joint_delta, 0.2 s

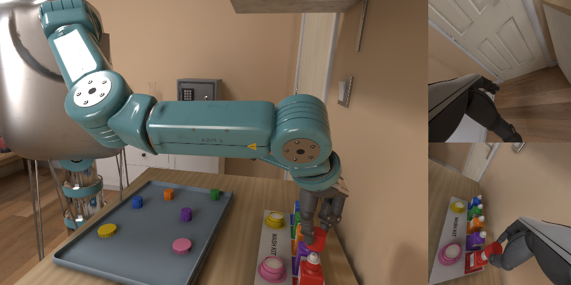R joints 17 57 16 55 76 -70 -54, 419 -642 154, 0 1 -100, 98 21 0, 14, tips 15 27 124, 16 66 125, 7 45 63. L joints -25 51 -4 117 21 -44 35, 336 368 43, 0 0 -100, -100 0 0, 96, tips 15 12 123, 21 -106 124, 4 -106 125. Torso joints 382. Base. Camera 112 -915 419, 37 89 -28, 93 -38 2

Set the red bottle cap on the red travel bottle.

R501495498495498507492486t502518495i502482494m500500500 L500500500500500501500500 B500500500
